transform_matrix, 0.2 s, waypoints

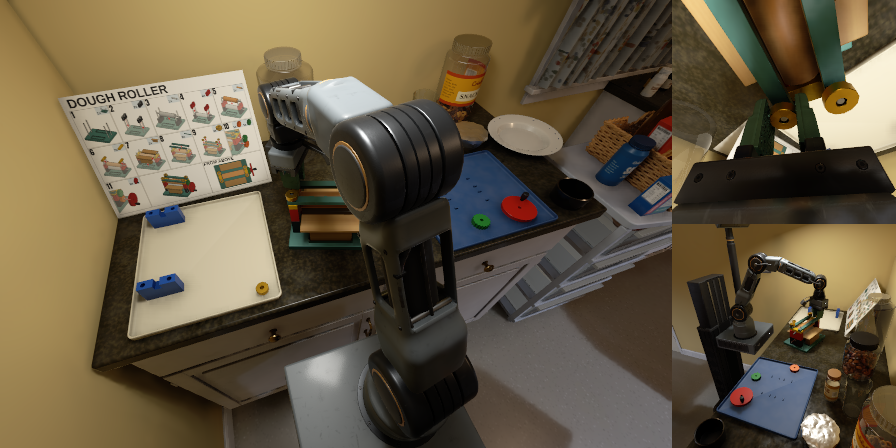R 523 73 142, 0 0 -100, -85 53 0, 25. Base. Camera 12 142 602, 59 -20 -78, -32 -95 0
matrix: -0.535 -0.845 -0.001 0.523 -0.845 0.535 -0.002 0.073 0.002 0.000 -1.000 0.142; gripper: 0.025
base: 0.000 0.000 0.000

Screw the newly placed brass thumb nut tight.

matrix: -0.546 -0.837 -0.001 0.523 -0.837 0.546 -0.002 0.073 0.002 0.000 -1.000 0.142; gripper: 0.037
